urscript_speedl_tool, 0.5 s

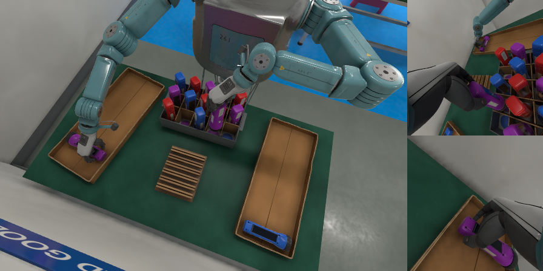R -398 824 248, 0 100 1, -50 1 -87, 29, tips 15 16 124, 15 78 125, 6 44 74. L 77 609 357, 3 100 1, 89 -3 46, 22, tips 16 -21 124, 15 -71 125, 7 -45 63. Base. Camera 1642, 4 93 38, 100 -5 0

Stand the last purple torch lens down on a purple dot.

speedl(in_tool([0.000, 0.000, 0.013, -0.01, 0.00, 0.00]), a=5) # right
rq_move(191) # right
set_thumb([0.000, 0.011, 0.000]) # right
set_index([0.000, -0.010, 0.000]) # right
set_middle([0.000, 0.000, 0.000]) # right
speedl(in_tool([0.000, 0.000, 0.000, 0.00, 0.00, 0.00]), a=5) # left
rq_move(236) # left
set_thumb([0.000, 0.000, 0.000]) # left
set_index([0.000, 0.000, 0.000]) # left
set_middle([0.000, 0.000, 0.000]) # left
set_base([0.000, 0.000, 0.000])
